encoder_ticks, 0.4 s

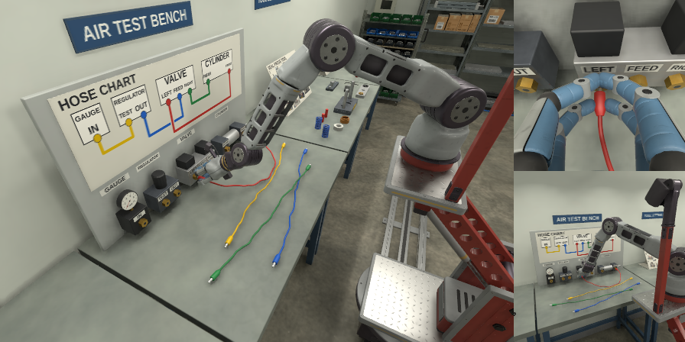R joints -32 63 90 53 -32 63, 897 326 928, 80 1 -61, 0 -100 -1, 0, tips 18 -5 145, 18 5 145, -18 13 145, -18 -12 145. Torso joints 555. Camera 334 946 1556, 37 -71 -60, -88 -47 0
1678,2760,3074,2646,1684,2768,0,18,-5,145,18,5,145,-18,13,145,-18,-12,145,555

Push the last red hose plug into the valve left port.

1682,2767,3055,2652,1685,2754,0,18,19,129,18,-31,119,-18,-24,122,-18,24,122,555
